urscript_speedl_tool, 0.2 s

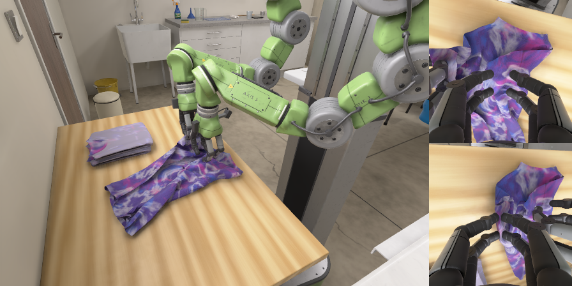R -73 444 696, 11 97 -23, 39 -26 -88, 0, tips 19 -8 144, 18 8 143, -18 9 144, -18 -8 143. L -23 452 600, -5 100 6, 61 8 -79, 26, tips 18 23 145, 18 -19 144, -18 -20 144, -18 19 144. Base. Camera 518, 1 57 82, 100 -1 0

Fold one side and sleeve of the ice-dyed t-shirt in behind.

speedl(in_tool([0.000, 0.000, 0.000, 0.00, 0.00, 0.00]), a=5) # right
rq_move(255) # right
set_thumb([0.000, 0.000, 0.000]) # right
set_index([0.000, 0.000, 0.000]) # right
set_middle([0.000, 0.000, 0.000]) # right
set_ring([0.000, 0.000, 0.000]) # right
speedl(in_tool([0.006, -0.009, 0.033, 0.00, 0.00, 0.00]), a=5) # left
rq_move(179) # left
set_thumb([0.000, 0.024, 0.010]) # left
set_index([0.000, -0.050, 0.014]) # left
set_middle([0.000, -0.052, 0.013]) # left
set_ring([0.000, 0.052, 0.016]) # left
set_base([0.000, 0.000, 0.00])
